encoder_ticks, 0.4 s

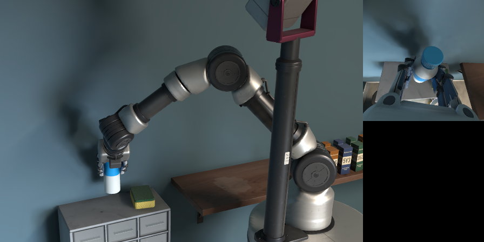R joints -65 36 92 -56 55 -68, 425 432 141, 69 -14 -71, -20 -98 0, 49. Torso joints 391. Camera -956 852 825, 85 -40 -35, -42 -91 2
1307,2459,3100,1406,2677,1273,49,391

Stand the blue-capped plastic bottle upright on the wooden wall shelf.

1333,2394,3218,1398,2686,1359,46,391
